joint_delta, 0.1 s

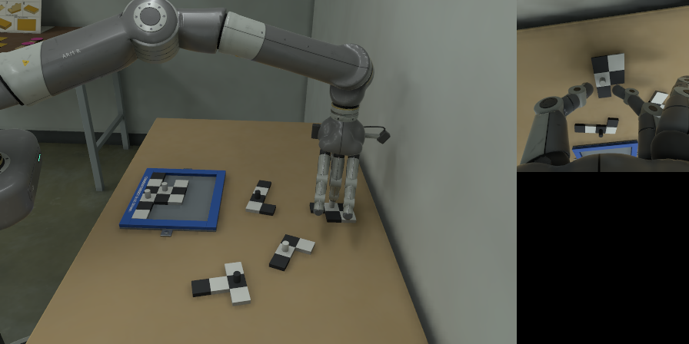R joints -10 68 -44 48 13 90 72, 795 -88 65, -1 -3 -100, -50 -87 3, 33, tips 0 -29 176, 30 123 159, 0 27 178, -30 125 157. Torso joints 755. Base. Camera 344 -804 588, 29 81 -51, 94 -33 3

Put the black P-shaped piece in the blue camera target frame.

R499506503508508484503491t500504500i500503498m500496500r500500501 B500500500
